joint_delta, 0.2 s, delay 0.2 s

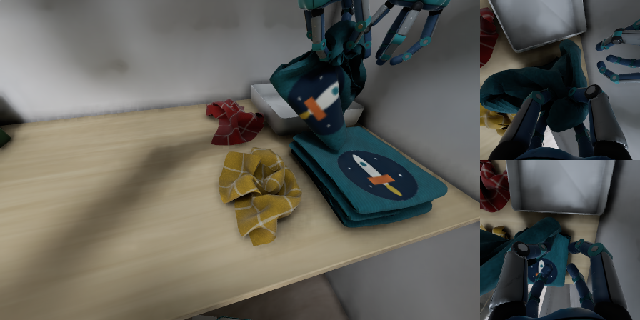R joints 102 47 -112 68 -56 63 -38, 589 -247 1016, 7 11 -99, -38 -92 -13, 37, tips 0 -26 122, 25 0 122, 0 25 122, -25 0 122. L joints 79 8 -51 68 -113 77 25, 517 -123 1037, 19 -44 -88, 70 -57 43, 17, tips 0 16 120, 7 0 122, 0 -14 121, -12 0 120. Torso joints 493. Base. Head 5 42. Camera 160 8 1093, 74 7 -67, 9 -100 0

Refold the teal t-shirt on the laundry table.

R517516498536496500521506t500498501i504500502m500504502r497500501 L521529518570520546546486t500480487i465500469m500532475r529500477 B500500500 E500499
